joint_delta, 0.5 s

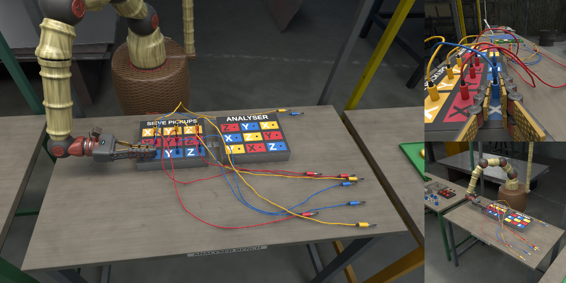R joints 26 39 35 82 63 91 21, 548 21 76, 1 99 -17, 100 -1 0, 13. Torso joints 184. Base. Camera 1169 145 809, -66 10 -75, 11 99 3

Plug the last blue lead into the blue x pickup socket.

R500496501504500498499511 B500500500
